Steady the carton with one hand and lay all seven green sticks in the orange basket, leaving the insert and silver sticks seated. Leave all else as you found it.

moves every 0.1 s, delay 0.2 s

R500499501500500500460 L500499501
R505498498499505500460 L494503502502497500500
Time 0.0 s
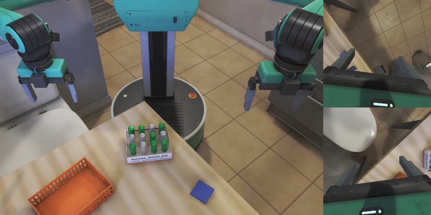C547 R426646387500600500600500500108e357604449 L571630366500600500600500501110e627592439

R514498494498514500460 L483509503505491500500
R520498490496526501460 L473515504511482501500
R522498488495538502465 L467519505516473504500
R523497488494545503500 L463521505519468506500
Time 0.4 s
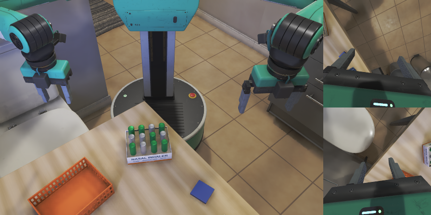C547 R431646384499600497598500479037e360603446 L565634367498600508599500514110e622593435

R524497489494547504500 L463522505519467508500
R523497489495548504500e526491477 L463522505518466511500
R523497489495548505500 L464522505516466513500
R524497489496548506500e535485475 L464522505515466515500e504526501
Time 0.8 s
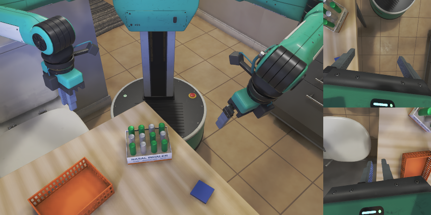C547 R440645379490599493563501423023e370600436 L549643369478593530581501559110e614601428

R524498489498547507500e539479476 L463523505513466517500e511528507
R523498489499547507500e542473479 L463523504510466519500e517532514
R523498489500547507500e544473481 L464523503508466520500e521535518
R523498489501548506500e545479482 L465524503505466521500e523535522
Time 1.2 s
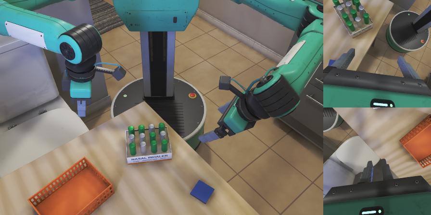C547 R450644374478598501499501400023e385592427 L533653370443577527543500590110e619613431

R523498489502548506500e546482485 L465524502502466522500e521534524
R522499489503547506500e544490486 L469522501501471519500
R522499489503547505500e540500486 L474519501500480513500
R522501489505547504500 L483513500498489507500
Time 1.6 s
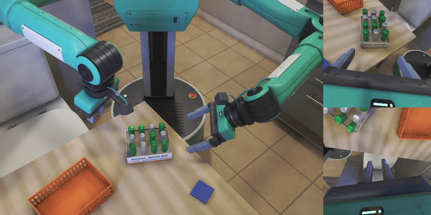C547 R460644369476595521435500424023e404583420 L519664370417556498497500600110e627626440

R521501489506547503500 L492506500498495503500
R522501489506547502500 L498500501
R522502489506547502500
R522503489506547500500
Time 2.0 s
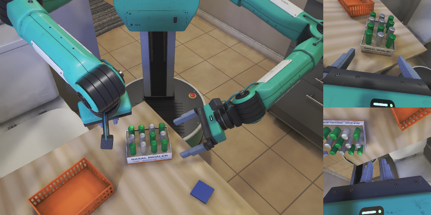C547 R470645363494591540401500484023e416588416 L515668370414550489487500599110e628629441

R521505489506547499500
R519507491505540498500
R516511493503529498500
R510509496502517499500
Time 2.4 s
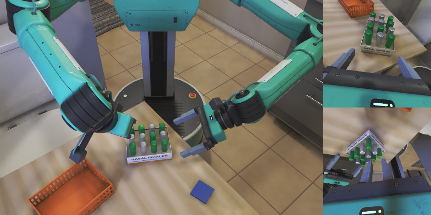C547 R480648358525587542415500552023e416594415 L515667370414550489487500599110e628629441

R504505499501507499500
hold
R499499501499500500500
hold
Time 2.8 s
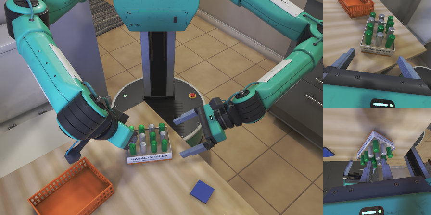C547 R482650357531586540421500561023e415596415 L515667370414550489487500599110e628629441

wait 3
R499498503 L499498502
hold
hold
R499499501
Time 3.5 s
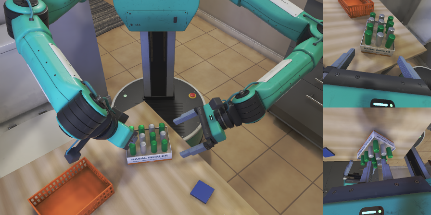C547 R482650357530587539421500561023e414595415 L515667370414550489487500599110e628629441

hold
R499500501 L497500500
R498502500 L489502499
R497506499 L481504498
R497511498 L477506498
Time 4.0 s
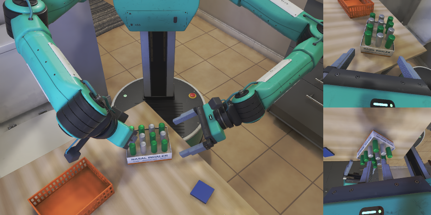C547 R481650357530587539421500561023e415596415 L513668370414550489487500599110e627629440

R498514499500501500500 L479506498500499500500
R499513501 L483506499
R499509502 L486505499
L490504500
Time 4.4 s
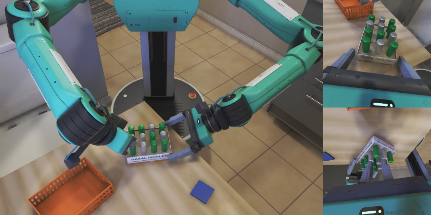C547 R481656356531587539421500562023e415599414 L504671369414550488487500599110e621631436

L492502500
hold
hold
L500499501500500500483
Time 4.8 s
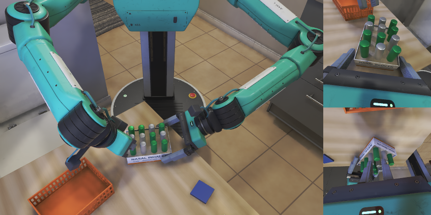C547 R481657356531587539421500562023e415599414 L501672368414550488486500599110e619632434

hold
hold
hold
L500499501500500500495
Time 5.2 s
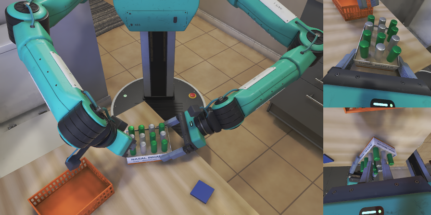C547 R481657356531587539421500562023e415599414 L501672368414550488486500599097e619632434

hold
L500500501500500499500
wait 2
R500504502
R501510503
R502514504
R503515504
R502511504
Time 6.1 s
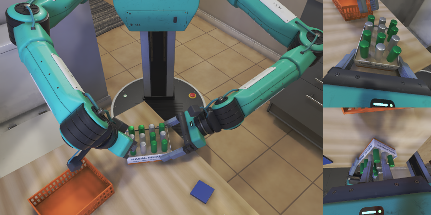C547 R481660357531587539421500561023e414601414 L501672368414550488486500599097e619632434

R501506503
hold
hold
R499499501500500500491
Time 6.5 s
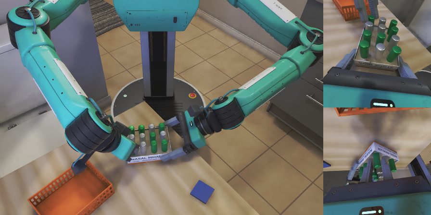C547 R482664358531587539421500562023e414602414 L501672368414550488486500599097e619632434

hold
hold
hold
R500499501500500500495
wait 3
R499489502
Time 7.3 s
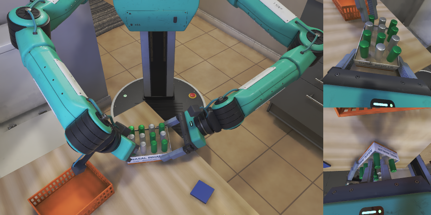C547 R482664358531587539421500562017e414603414 L501672368414550488486500599097e619632434

R499477502
R499463501
R495458498498500501500e503478502 L500500501500500499500
R481464487489501508500e499468505
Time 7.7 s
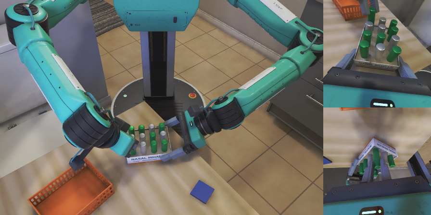C547 R482656358531587539421500562017e414598415 L501672368414550488487500599097e619632434

R467477476479502517500
R459489470474503521500
R457497467473503522500
R456503465473503523500
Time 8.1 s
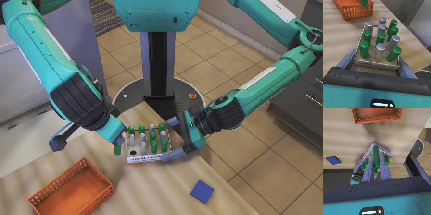C547 R470645349513598516423500564017e411584418 L501672368414550488486500599097e619632434

R455507464473503523500
R454512463473503523500
R455516463474503523500e503502498
R464519469479503519500e503513495
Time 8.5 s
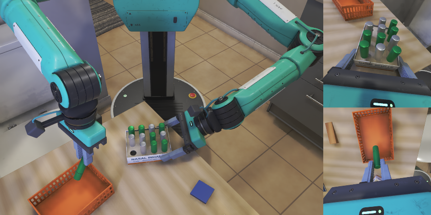C547 R451647333480595478426500567017e409577421 L501672368414550488486500599097e619632434

R474520478485502513500
R486514489492501507500
hold
hold
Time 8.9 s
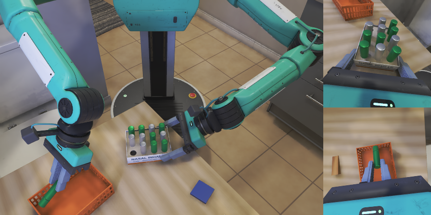C547 R440655323461582459427500569017e409580419 L501672368414550488486500599097e619632434

hold
R499512501e498517496
R499524501500499500500e495526495
R498532501
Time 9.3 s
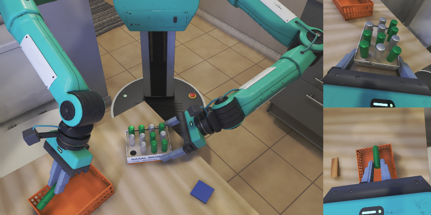C547 R440656323461582458427500569017e409582419 L501672368414550488486500599097e619632434

R500529501
R500519502499500500500
R500509501499500500510
R500502501500500500505
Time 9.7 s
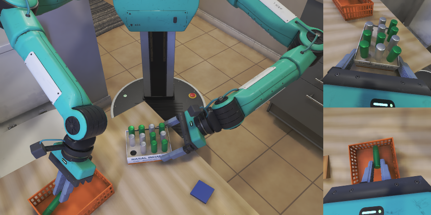C547 R439668323461582458427500568017e408590417 L501672368414550488486500599097e619632434

hold
hold
hold
hold
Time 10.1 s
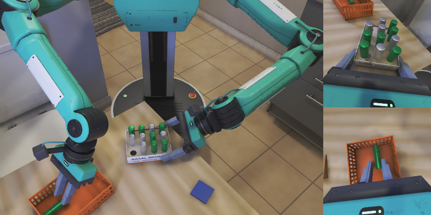C547 R439669323461582458427500568022e408590417 L501672368414550488486500599097e619632434

R505486507502500498500
R512474515504499496500
R526468528507498493500
R537473541511498490500
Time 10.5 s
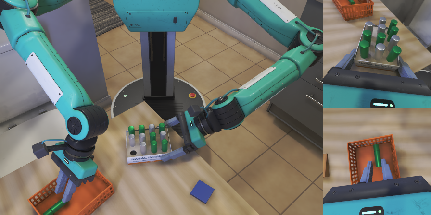C547 R442664326463584460426500568022e407587418 L501672368414550488487500599097e619632434

R545478548513497489500 L499500501
R547485551514497488500e499491503
R548491552515497488500
R548495552515497488500
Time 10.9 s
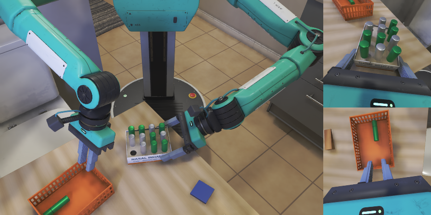C547 R462654347481595476424501565022e404581421 L501672368414550488487500599097e619632434

R549500553515498488500
R547504551514498489500
R538509541511498492500
R527512529507499495500
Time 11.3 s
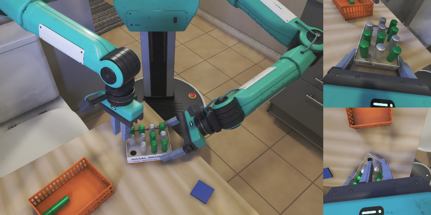C547 R480654366495600493422501562022e405582420 L501672368414550488487500599097e619632434

R514509516504500497500
hold
hold
hold
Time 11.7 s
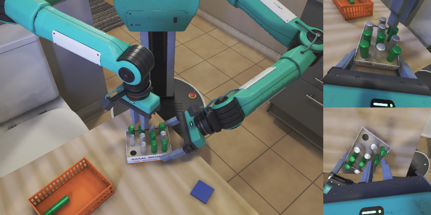C547 R487658373500600500421500562022e407585419 L501672368414550488487500599097e619632434

R500505501
R501511501
R501517501
R500518501
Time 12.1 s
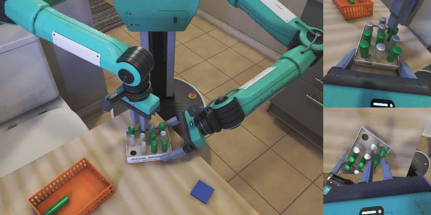C547 R488660374500600500421500562022e407586418 L501672368414551488487500599097e619632434

R500514501
R500507501
hold
R499500501
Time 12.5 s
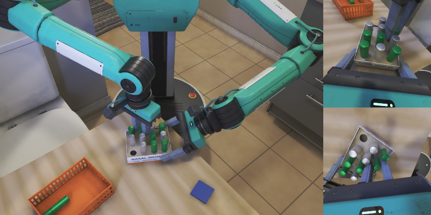C547 R488666373500600500421500562022e408589418 L501672368415551488487500599097e619631434

R499500501500500500491
hold
hold
hold
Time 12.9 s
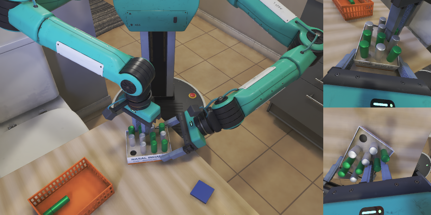C547 R488667374500600500421500562017e408589418 L501672368415551488487500599097e619631434

hold
R500499501499499500495
hold
R499499500500500500500
R499499500
hold
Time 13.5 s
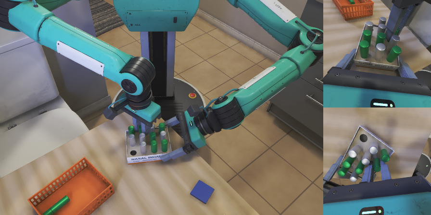C547 R488667374500600499421500561017e408589418 L501672368415551488487500599097e619631434

R500498501
R500489501
R500478501e500488503
R499469501
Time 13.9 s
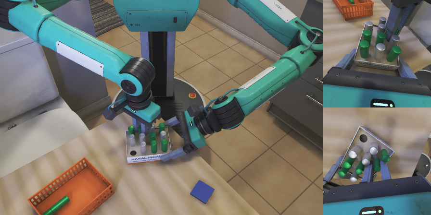C547 R488666373500600500421500561017e408588418 L501672368415551488487500599097e619631434

R499464501
R495456497499500501500
R489452490497501503500
R473463471490502508500
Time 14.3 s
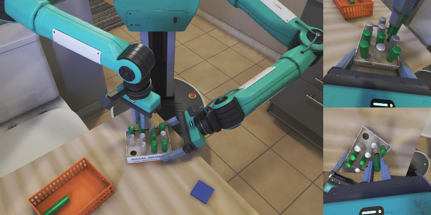C547 R488653373500600499421500561017e407580420 L501672368415551488487500599097e619631434

R458481452483502513500
R450493442479503516500
R449499440478503518500e507493501
R449504440478503518500e510498498
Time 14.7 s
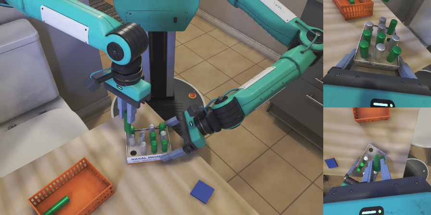C547 R475640358486598483422500563017e407573423 L501672368415551488487500599097e619631434

R450509441479503518500e512506494
R451516443480503517500
R455522447481502516500
R466527460485501513500e509533487
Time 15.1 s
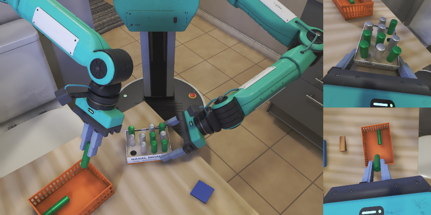C547 R454642333462582457426500567017e411575421 L501672368415551488487500599097e619631434

R479528475489501509500e507534488
R490519489494500505500e506522492
R497507497e504510496
hold
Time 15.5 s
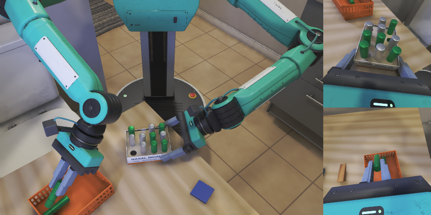C547 R441653318448565444427500568017e413585417 L501672368415551488487500599097e619631434

hold
hold
hold
R500499501
hold
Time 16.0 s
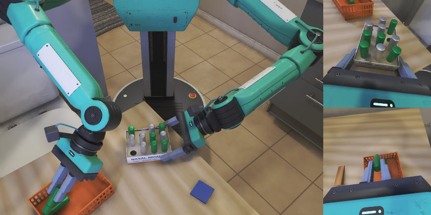C547 R441654318448564444427500568017e413585417 L501672368415551488487500599097e619631434

hold
R500511501
R500523500499501500500
R499531500
R500529500e504524495
R500520501e501522496
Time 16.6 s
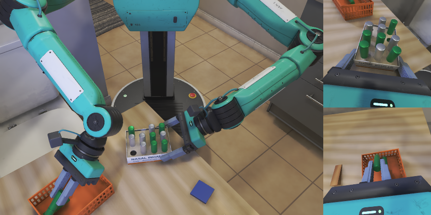C547 R441662318448564444427501569017e415590416 L501672368415551488487500599097e619631434

R499509501500500500510e498517498
R499501501500500500505
hold
hold
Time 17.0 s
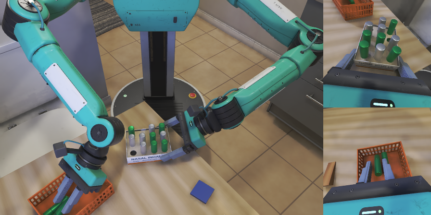C547 R441668318448564444427501569026e414596415 L501672368415551488487500599097e619631434

hold
hold
hold
R504487507504498496500
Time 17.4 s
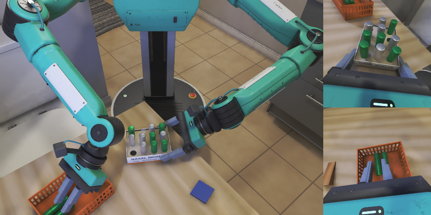C547 R441668318448564444427501568022e414596415 L501672368415551488487500599097e619631434

R509475514509497492500
R516470526516495486500
R525475537522492482500
R530479542525491479500
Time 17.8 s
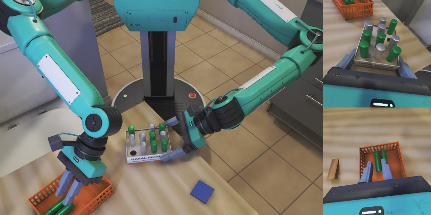C547 R445660323457576451424500565022e408591417 L501672368415551488487500599097e619631434

R532484545527491479500
R532489546528491480500
R533492547529491482500
R532495547529491483500
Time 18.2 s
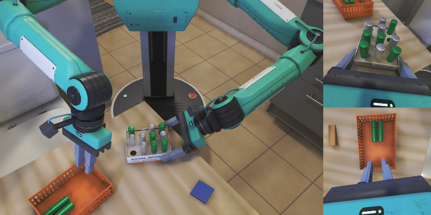C547 R458653341488597480417501555022e400589420 L501672368415551488487500599097e619631434

R533497547530491483500
R532501546531492484500
R532504544530492485500
R526509537523494489500
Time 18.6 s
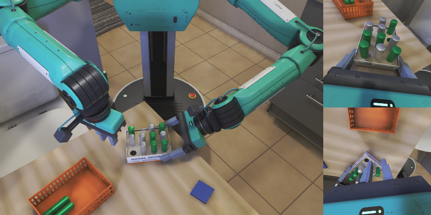C547 R472652360511597522411500545022e403596418 L501672368415551488487500599097e619631434

R519512528515496493500
R510508516507498497500
hold
hold
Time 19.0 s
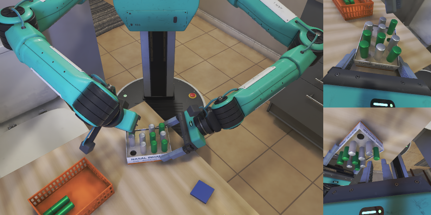C547 R480657372519587545408500539022e406604416 L501672368415551488487500599097e619631434

hold
R499505502
R500511504501500499500
R500516505
R501517505500500500500e502507499
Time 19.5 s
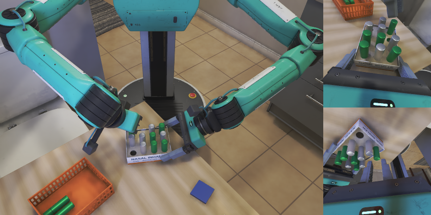C547 R480659373520587546408500539022e406605416 L501672368415551488487500599097e618631434

R501513504e503502499
R501506503e504502498
hold
hold
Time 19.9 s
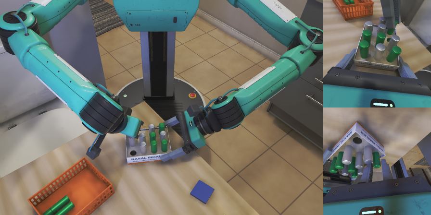C547 R481664374519587546408500539022e405607416 L501672368415551488487500599097e619631434

hold
R500499501500500500491
hold
hold
hold
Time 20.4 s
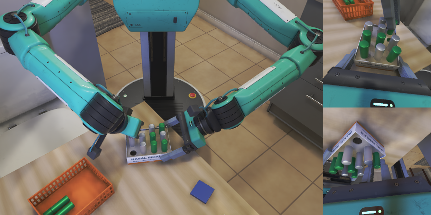C547 R481664374519587546408500539017e405607416 L501672368415551488487500599097e619631434

R499499501500500500496
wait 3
R500489501
R500477501
R500465501
R496460499498500501500
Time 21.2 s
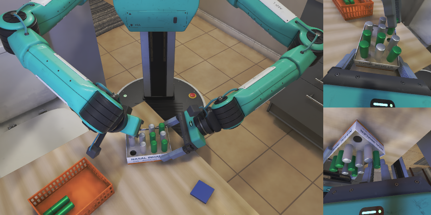C547 R481658374520587546408500539017e405605416 L501672368415551488487500599097e619631434

R482462485490504504500
R467470470481508509500
R455483459474510513500
R452495453471511516500
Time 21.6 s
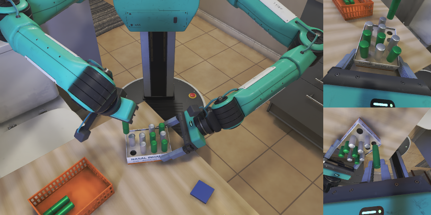C547 R474645367516593532410500544017e401594419 L501672368415551488487500599097e619631434

R451504449470511517500
R451509447471511519500
R451514446472511520500
R453518447473511520500
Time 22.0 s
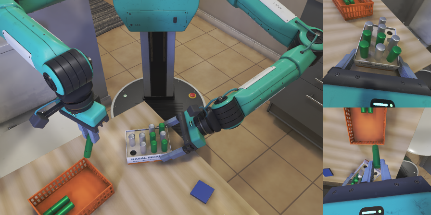C547 R451646343490599486419500559017e395587422 L501672368415551488487500599097e619631434

R462523457479509517500
R474523470486506512500
R488515485492503506500
R496505496
